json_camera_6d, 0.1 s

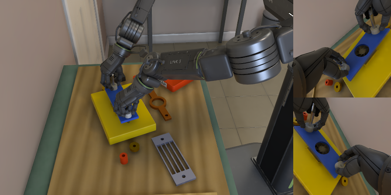R -116 -44 1061, 3 75 66, -81 41 -43, 17, tips 13 23 104, 20 53 106, 5 54 105, -8 34 53, -18 33 48. L -60 47 955, 3 75 66, 99 -11 8, 16, tips 12 -25 105, 20 -54 106, 6 -54 105, -8 -34 53, -18 -33 48. Base. Camera 757, -3 -75 -66
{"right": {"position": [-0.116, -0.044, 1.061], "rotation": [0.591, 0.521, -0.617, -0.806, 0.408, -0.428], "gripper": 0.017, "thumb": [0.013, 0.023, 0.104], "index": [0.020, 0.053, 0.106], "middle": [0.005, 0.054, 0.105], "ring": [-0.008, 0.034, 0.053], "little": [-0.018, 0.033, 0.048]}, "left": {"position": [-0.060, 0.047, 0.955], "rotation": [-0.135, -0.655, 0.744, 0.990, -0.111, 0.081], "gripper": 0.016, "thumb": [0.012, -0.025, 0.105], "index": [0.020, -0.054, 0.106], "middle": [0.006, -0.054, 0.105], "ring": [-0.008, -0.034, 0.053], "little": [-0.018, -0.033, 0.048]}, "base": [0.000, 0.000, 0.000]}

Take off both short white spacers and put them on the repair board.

{"right": {"position": [-0.117, -0.048, 1.058], "rotation": [0.590, 0.521, -0.617, -0.807, 0.408, -0.428], "gripper": 0.002, "thumb": [0.013, 0.031, 0.103], "index": [0.019, 0.047, 0.104], "middle": [0.005, 0.051, 0.104], "ring": [-0.008, 0.034, 0.051], "little": [-0.017, 0.034, 0.046]}, "left": {"position": [-0.060, 0.043, 0.952], "rotation": [-0.134, -0.655, 0.743, 0.990, -0.111, 0.081], "gripper": 0.001, "thumb": [0.013, -0.036, 0.102], "index": [0.019, -0.046, 0.104], "middle": [0.006, -0.049, 0.103], "ring": [-0.008, -0.034, 0.051], "little": [-0.017, -0.033, 0.046]}, "base": [0.000, 0.000, 0.000]}
